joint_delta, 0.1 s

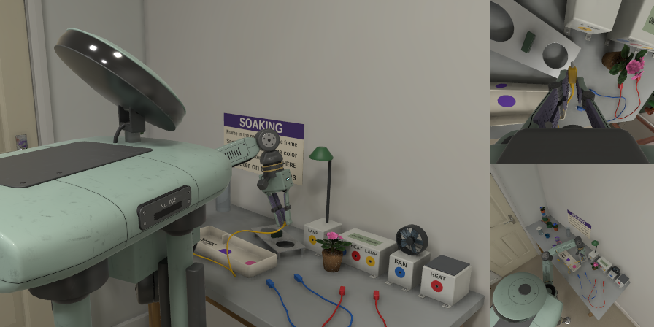R joints -44 101 70 91 66 98 136, 730 -88 124, -3 -27 -96, -17 -95 27, 13. Torso joints 611. Base. Camera -497 -547 603, 88 42 -23, 44 -90 0

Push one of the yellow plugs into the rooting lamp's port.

R533451525485522471555487 B500500500
